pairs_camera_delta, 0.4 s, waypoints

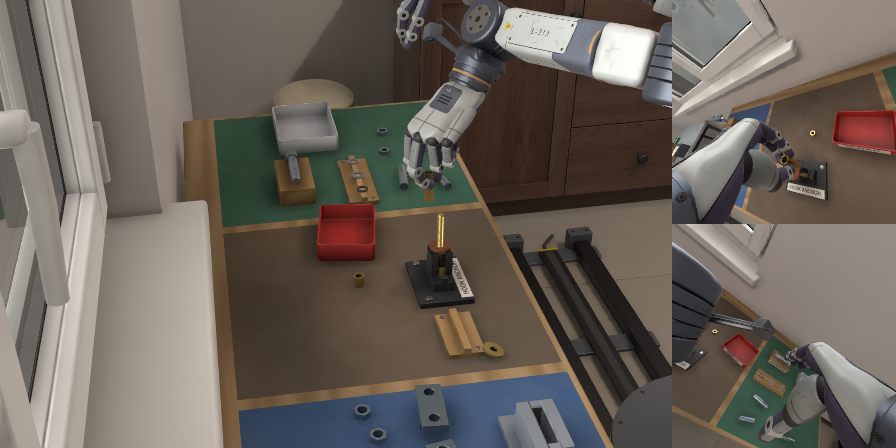R 166 -286 1524, 3 85 53, -99 10 -10, 96, tips 15 -12 123, 21 106 124, 4 106 125, -13 107 122, -28 104 102. L 135 -68 1423, 3 85 53, 76 -37 54, 6, tips 15 -36 124, 24 -58 125, 7 -57 124, -10 -43 56, -22 -41 51. Camera 867, -3 -85 -53

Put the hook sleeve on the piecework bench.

R: position x=+0 y=+0 z=+0 | L: position x=-11 y=+51 z=+79 rotation rx=+0.0 ry=-0.1 rz=+0.1 grip=-6 thumb thumb_x=+2 thumb_y=-7 thumb_z=-2 index index_x=-1 index_y=+6 index_z=-2 middle middle_x=+0 middle_y=+3 middle_z=-1 ring ring_x=+0 ring_y=+0 ring_z=+0 little little_x=+1 little_y=+1 little_z=+1
